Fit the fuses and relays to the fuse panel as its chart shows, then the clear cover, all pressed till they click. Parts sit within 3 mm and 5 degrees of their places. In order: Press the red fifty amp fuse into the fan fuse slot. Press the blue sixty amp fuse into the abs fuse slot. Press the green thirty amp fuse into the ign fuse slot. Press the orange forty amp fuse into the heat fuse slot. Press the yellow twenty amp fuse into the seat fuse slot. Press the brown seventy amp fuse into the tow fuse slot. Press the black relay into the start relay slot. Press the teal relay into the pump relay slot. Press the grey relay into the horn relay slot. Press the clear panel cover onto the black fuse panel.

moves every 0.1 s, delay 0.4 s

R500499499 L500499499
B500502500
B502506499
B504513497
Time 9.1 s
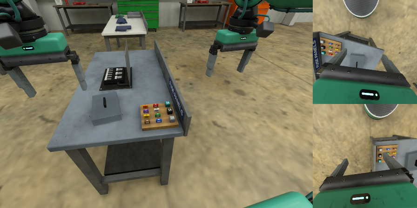C541 R558558354500600499403499474110e626498290 L438552319500600500403500474110e367511261 E486541

L497500498 B506520495
B507526494
B510532494
B512538492
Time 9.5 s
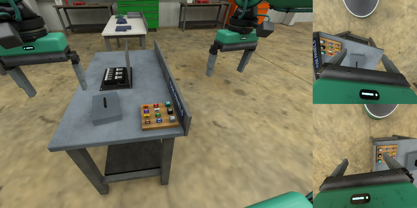C541 R558558354499600499403499474110e626498290 L438551319500600500403500474110e367510261 E486541

B513544491
B514548490
B516554489
B517558487
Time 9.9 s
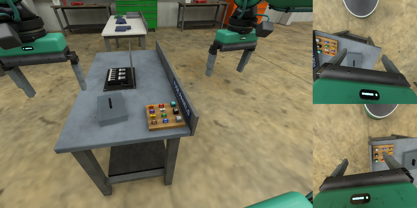C541 R558558355500600499403499474110e627497291 L438552319500600500403500474110e369511261 E486541

B518562487
R499499498 B520565486
B521568486
B521571485
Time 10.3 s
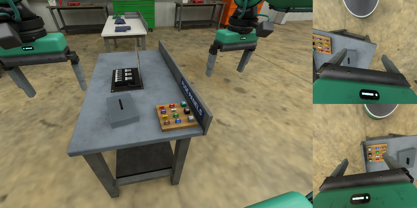C541 R558558354500600499403499474110e628498291 L438552319500600500403500474110e370511260 E486541

B521572485
B522572484
B523573484
B522573485
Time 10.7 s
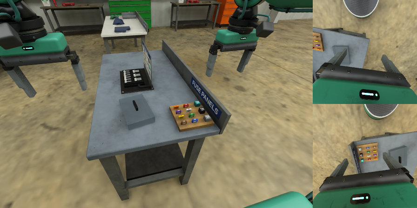C541 R558558354500600499403499474110e629498291 L438552319500600500403500474110e370511260 E486541

B522572485
B521571485
B521568486
B520567486
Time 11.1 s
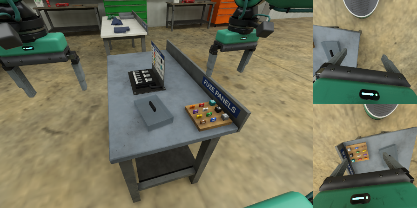C541 R558558354500600499403499474110e630498291 L438552319500600500403500474110e371511261 E486541

B519563486
B518559487
B517555489
B515550490
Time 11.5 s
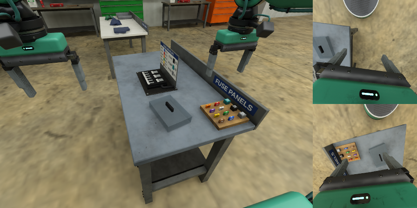C541 R558558354500600499403499474110e630498291 L438552319500600500403500474110e371511260 E486541

B513545491
B511540491
B510533493
B508528494
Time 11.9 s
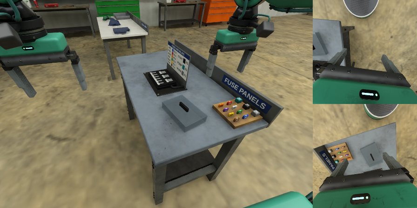C541 R559558354500600499403500474110e629498291 L439552319501600500403501474110e370511261 E486541

B506521495
B504515496
B503508498
B503505499
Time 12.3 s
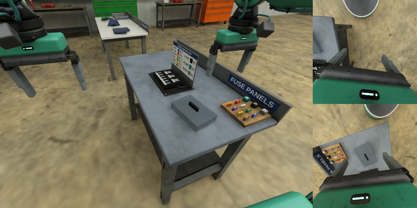C541 R559557354500600499403500474110e627498290 L439552319501600500403501474110e368511261 E486541

B507510498
B514521495
B523533491
B530542489
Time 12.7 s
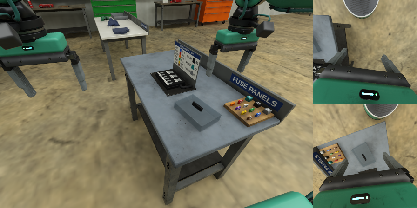C541 R559557354500600499403500474110e627498290 L439552319501600500403501474110e368511261 E486541

B534548488
B536552487
B536552486
B533548487
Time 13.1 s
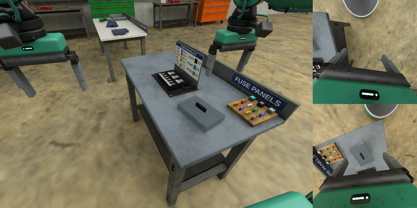C541 R558558355499600499403499474110e624497291 L438551320500600501403500474110e365511262 E486541

B529542489
B523533492
B515522494
B507510497
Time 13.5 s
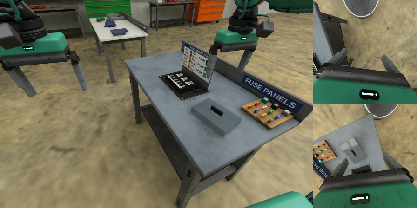C541 R559558354500600499403499474110e629498290 L439552319500600500403501474110e370511259 E486541

B507505498
B516508497
B529516493
B540523490
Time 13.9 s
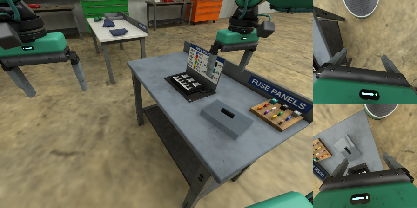C541 R559557354500600499403500474110e629497289 L439552319501600500403501474110e369510260 E486541

B549528488
B555531487
B555531487
B552529487
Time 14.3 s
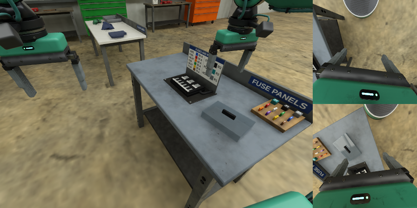C540 R558558355499600499403499474110e626498291 L438551320500600501403500474110e367511261 E486541

B546526488
B538521491
B528516494
B515509497
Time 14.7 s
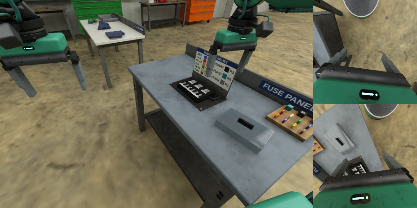C541 R559558354500600499403500474110e629497288 L439552319501600500403501474110e370511258 E486541

B508503498
B513499497
B527498494
B539498491
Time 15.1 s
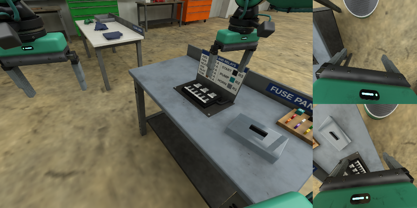C541 R559558354500600499403500474110e628498288 L439552319501600500403501474110e369510259 E486541

B548498490
B551498489
B550498489
B544498490
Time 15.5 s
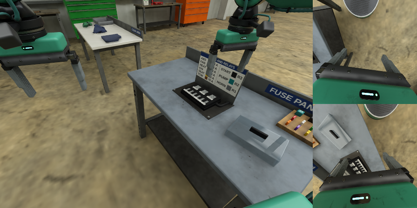C540 R558557355499600500403499474110e625498291 L438551320500600501403500474110e366511261 E486541

B534498493
B522498495
hold
hold
